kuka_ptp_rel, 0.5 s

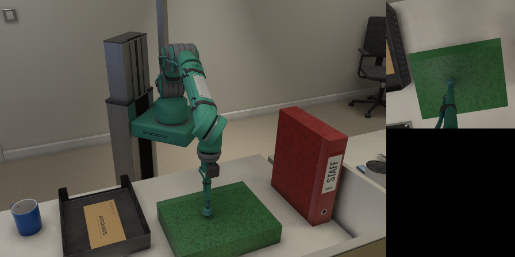R joints 54 36 29 45 -24 84 -33, 461 -556 85, -1 0 -100, 71 70 0, 40. Torso joints 497. Camera 770 -1370 824, -36 82 -45, 92 40 -1

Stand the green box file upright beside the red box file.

PTP_REL {A1 -0.04, A2 0.85, A3 0.65, A4 -0.14, A5 0.62, A6 -1.69, A7 0.67}
GRIP(0.0)
